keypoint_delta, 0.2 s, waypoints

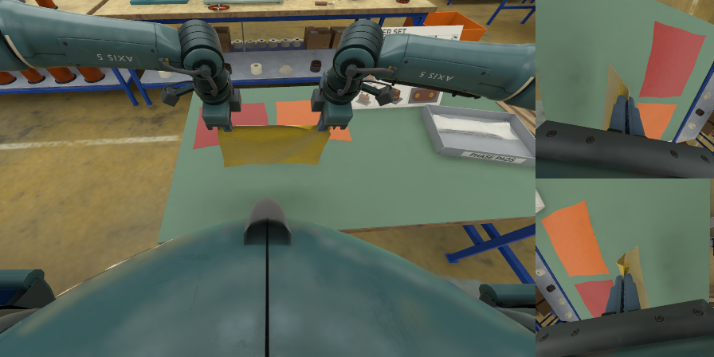R 137 341 401, 0 95 31, 1 31 -95, 2. L -101 341 400, 0 95 31, 0 -31 95, 2. Base. Head 0 55. Camera 1419, 0 82 57, 100 0 0

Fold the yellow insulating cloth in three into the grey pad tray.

R500500500501499505501502496 L500501501500499502500501494 B504473501 E501500
